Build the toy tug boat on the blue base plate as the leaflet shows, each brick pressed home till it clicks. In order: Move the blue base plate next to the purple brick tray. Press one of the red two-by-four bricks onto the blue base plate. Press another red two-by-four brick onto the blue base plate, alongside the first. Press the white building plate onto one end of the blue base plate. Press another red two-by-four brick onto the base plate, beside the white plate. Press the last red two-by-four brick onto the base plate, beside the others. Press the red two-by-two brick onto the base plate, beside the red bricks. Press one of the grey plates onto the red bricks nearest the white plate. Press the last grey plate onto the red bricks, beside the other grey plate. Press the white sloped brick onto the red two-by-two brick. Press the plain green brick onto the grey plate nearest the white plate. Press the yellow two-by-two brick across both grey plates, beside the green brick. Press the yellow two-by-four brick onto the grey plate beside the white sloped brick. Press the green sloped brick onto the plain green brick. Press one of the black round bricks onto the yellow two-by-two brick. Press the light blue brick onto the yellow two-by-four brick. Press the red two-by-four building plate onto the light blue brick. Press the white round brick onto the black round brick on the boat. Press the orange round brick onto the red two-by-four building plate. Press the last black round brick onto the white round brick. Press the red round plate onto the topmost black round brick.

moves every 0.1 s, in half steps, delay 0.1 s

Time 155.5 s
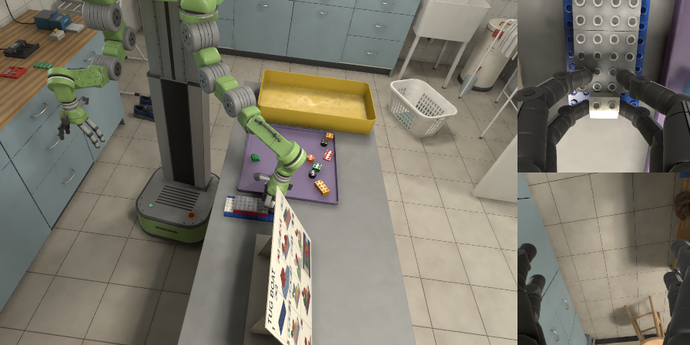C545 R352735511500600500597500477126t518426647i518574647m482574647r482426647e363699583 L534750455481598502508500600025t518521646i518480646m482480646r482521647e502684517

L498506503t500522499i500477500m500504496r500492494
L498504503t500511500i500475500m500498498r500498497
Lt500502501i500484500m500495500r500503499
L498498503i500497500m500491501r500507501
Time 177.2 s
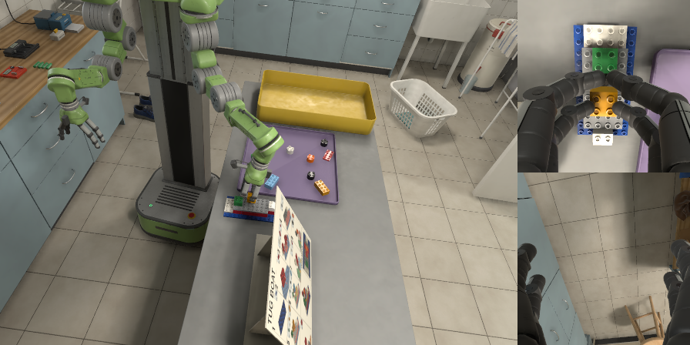C545 R353735511500600500597500477126t518426647i518574647m482574647r482426647e363699583 L515738456481598502509500600001t518510644i518494642m482483646r482517646e490684523

hold
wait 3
L498510503498500495500
L497522505498500492500
L495524504497502494500
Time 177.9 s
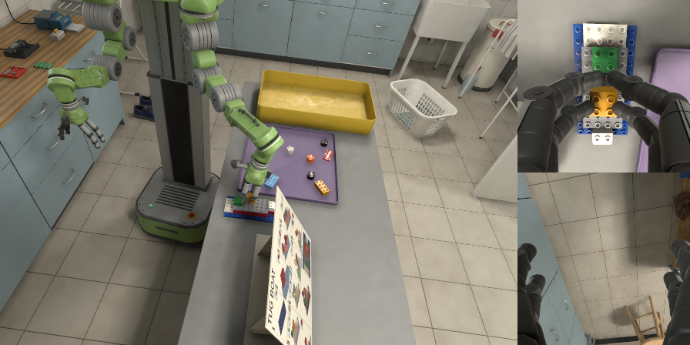C545 R353735511500600500597500477126t518426647i518574647m482574647r482426647e363699583 L515739456482598501509500600001t518510644i518494642m482483646r482517646e489685523

L496518503
L499516502
L499510502
L499504502
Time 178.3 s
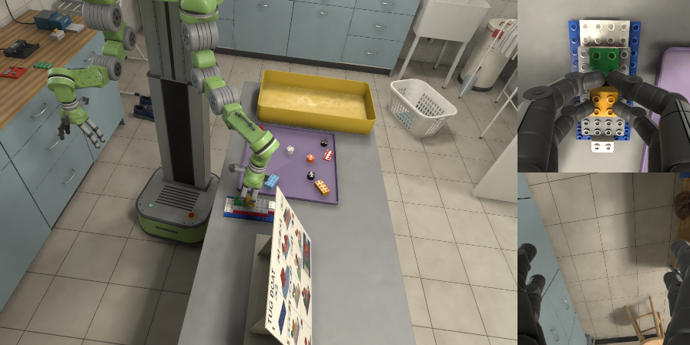C545 R353735511500600500597500477126t518426647i518574647m482574647r482426647e363699583 L514744456485599500510501600001t518510644i518494642m482483646r482517646e488689524

hold
hold
L498508503
L498516503
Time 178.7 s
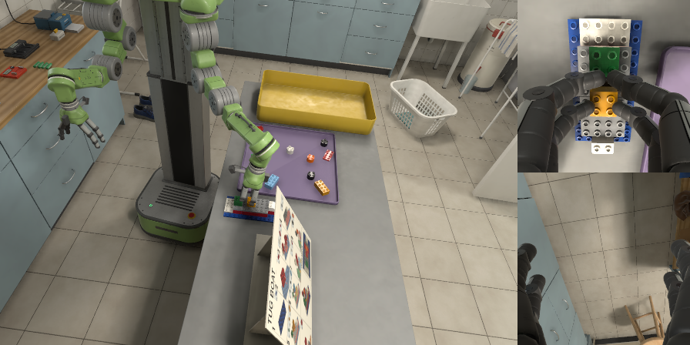C545 R353735511500600500597500477126t518426647i518574647m482574647r482426647e363699583 L514744456485599500509501600001t518510644i518494642m482483646r482517646e488689524

L498520503
L498520503
L498524503r500489497
L499526502
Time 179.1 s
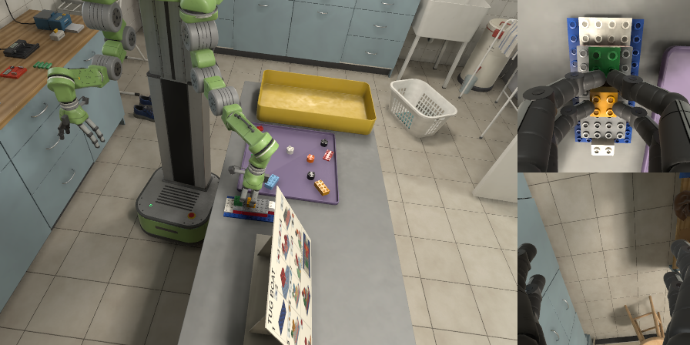C545 R352735511500600500597500477126t518426647i518574647m482574647r482426647e363699583 L514746456486599499509502600001t518510644i518494642m482483646r482518645e488690524

L499528502
L498526503
L498518503
L499510502m500511497
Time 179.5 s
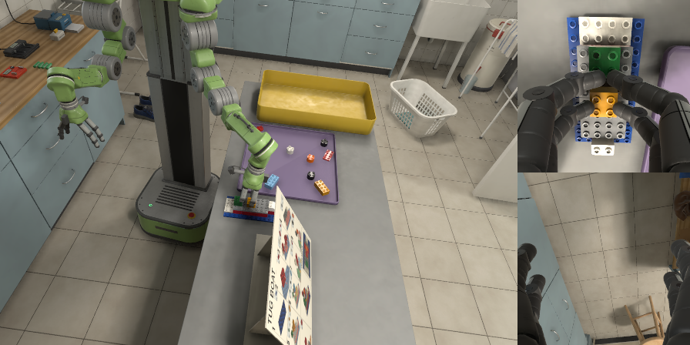C545 R352735512500600500597500477126t518426647i518574647m482574647r482426647e363699582 L514746456486599499509502600000t518510644i518494642m482483645r482518645e488691524

L498504503
L498498503
L498498503
hold
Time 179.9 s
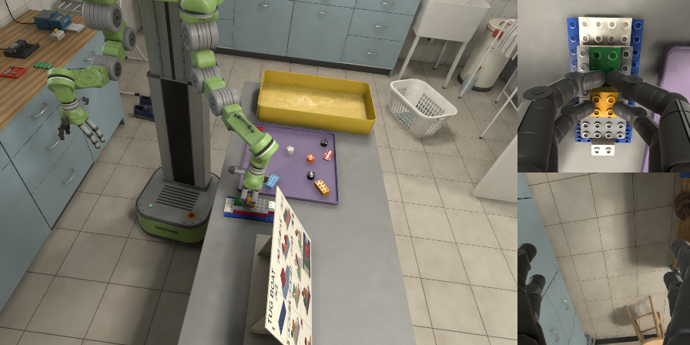C545 R353735511500600500597500477126t518426647i518574647m482574647r482426647e363699582 L514745456486599500509501600000t518510644i518494642m482483646r482518646e488690524

hold
L498498503i500499500m500510496
Lt500507501i500492502m500503498r500497498
L499496502t500518503i500479504m500490500r500510501
Lt500525503i500472504m500481501r500519501
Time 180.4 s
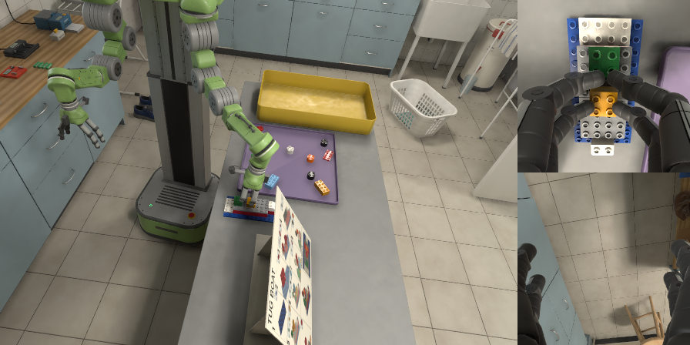C545 R353735511500600500597500477126t518426647i518574647m482574647r482426647e363699583 L514745456485599500509501600004t518512644i518492643m482483646r482517646e488690524

L498494503t500520501i500477502m500481501r500520501
L498494503r500513500
Li500494500
hold
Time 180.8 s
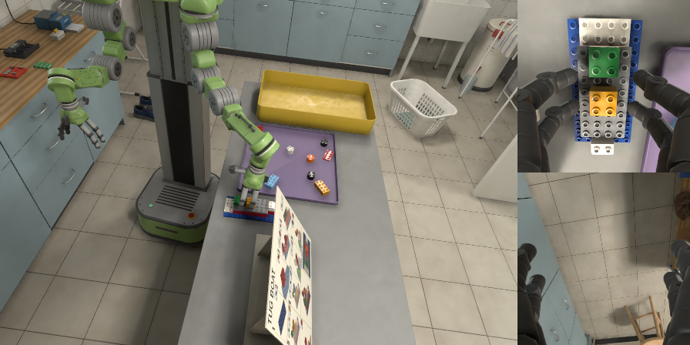C545 R353735511500600500597500477126t518426647i518574647m482574647r482426647e363699583 L514745456485599500509501600056t518537647i518465647m482465647r482536647e488689524

Lm500499500
hold
L501494503t500503500i500497500m500497500r500503500
L506478506500508500500t500506500i500494500m500493500r500506500
L518462513502520501500i500494500m500494500
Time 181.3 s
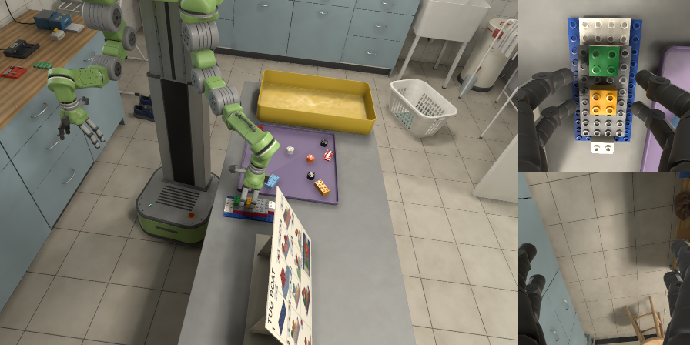C545 R353735511500600500597500477126t518426647i518574647m482574647r482426647e363699583 L515744456485599500510501599062t518539646i518462647m482462647r482539646e488689524

L539466524501540503500
L560478536502560505500
L571490540503572506500
L574500540504574505500
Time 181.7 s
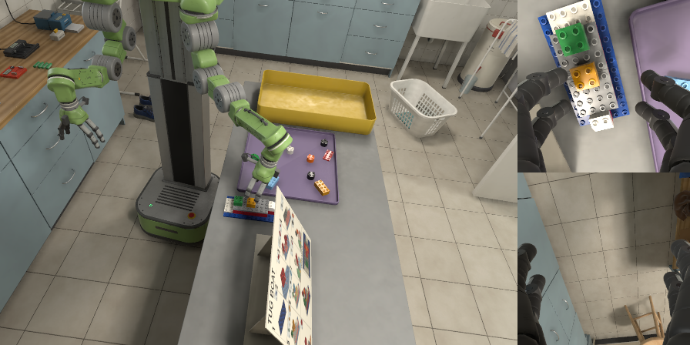C545 R353735511500600500597500477126t518426647i518574647m482574647r482426647e363699583 L525738462483598507544501590071t518543646i518457647m482457647r482543646e493684523

L575504538505574503500
L573502537505572503500e538490485
Re499498497 L574502535505572503500e535490487
L574502535506574501500e531492490
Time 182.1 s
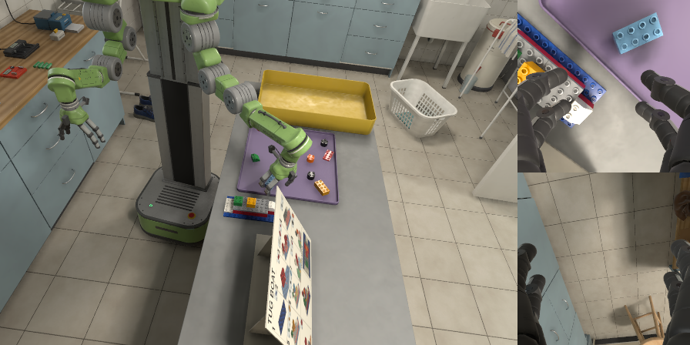C545 R353735511500600500597500477126t518426647i518574647m482574647r482426647e363699583 L542739470487597520585501553071t518544646i518457647m482457647r482543646e502682520

L575502533505574498500
L575502533505574498500
L575502531505574498500
L576504529505574496500
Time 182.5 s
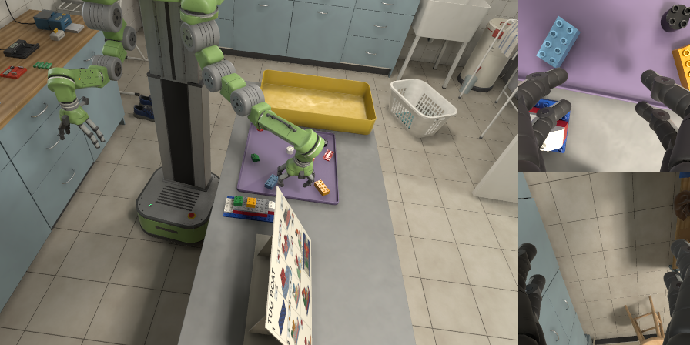C545 R353735511500600500597500477126t518426647i518574647m482574647r482426647e363699583 L559740477499596529600502499071t518544646i518457647m482457647r482543646e509682518

L574504528506574494500
L573504530506574494500
L574502528504574493500
L572504527504572493500
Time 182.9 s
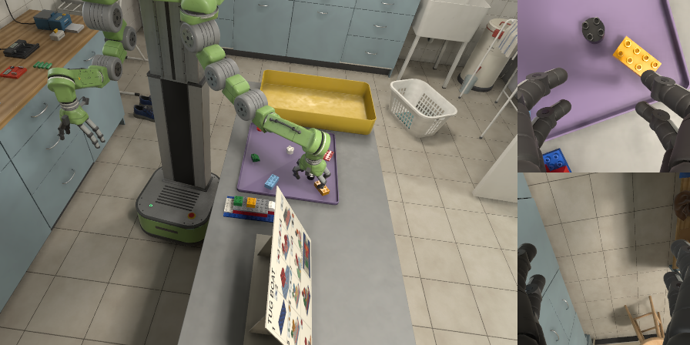C545 R353735511500600500597500477126t518426647i518574647m482574647r482426647e363699583 L576741483516594529584502446071t518544646i518457647m482457647r482543646e512688520

L567508524502568492500
L557512521501560494500
L538514514501542494500
L520512509498522495500
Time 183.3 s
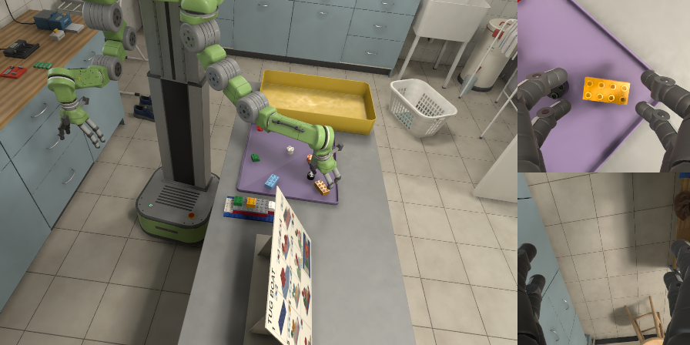C545 R353735511500600500597500477126t518426647i518574647m482574647r482426647e363699583 L591743487531593520551502414071t518544646i518457647m482457647r482543646e514695526

L507508504497510496500
hold
hold
hold
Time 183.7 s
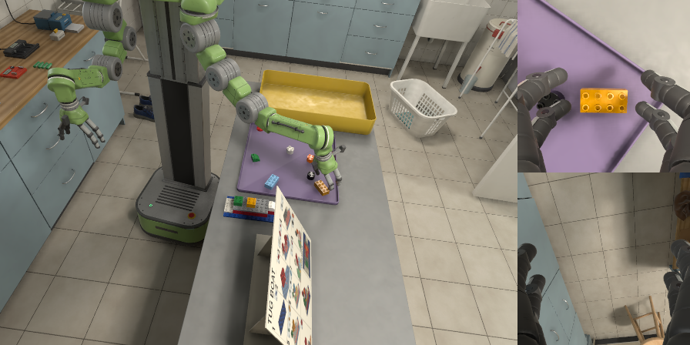C545 R353735511500600500597500477126t518426647i518574647m482574647r482426647e363699583 L592745487533593517545500411071t518544646i518457647m482457647r482543646e514697528

L499520502t500494500i500506500m500506500r500494500
L499540502t500489500i500511500m500511500r500489500
L499532502t500488500i500512500m500512500r500488500
L499514502t500499500i500502500m500502500r500498500
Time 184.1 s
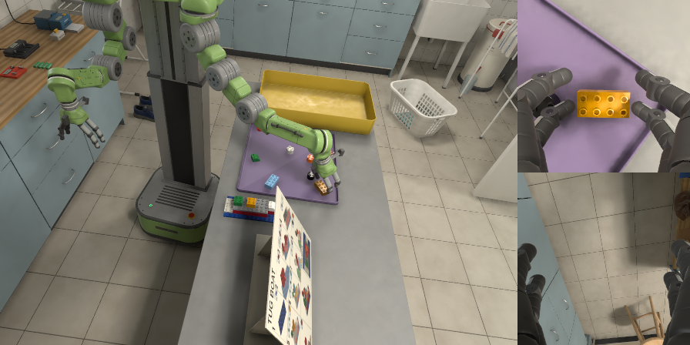C545 R353735511500600500597500477126t518426647i518574647m482574647r482426647e363699583 L592751487533593517545500411056t518536647i518464647m482464647r482536647e514698528

Lt500494499i500509499m500509499r500491499
Lt500488497i500517496m500518496r500482496
Lt500481495i500526492m500527492r500473492
Lt500485496i500521493m500527492r500474492
